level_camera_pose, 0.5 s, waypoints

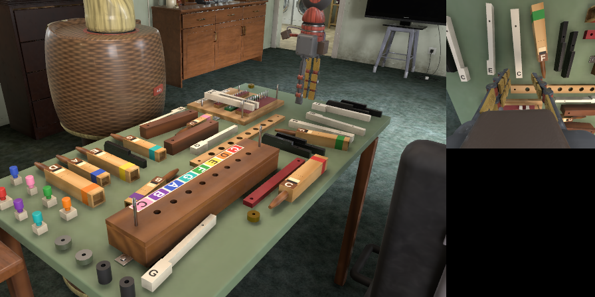R 252 356 1098, -1 100 0, -56 -1 -83, 52. Base. Camera 468, 1 44 90, 100 -3 0
R563589525499600500444499417052 B500500500

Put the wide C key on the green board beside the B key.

R582597514500600499445500416052
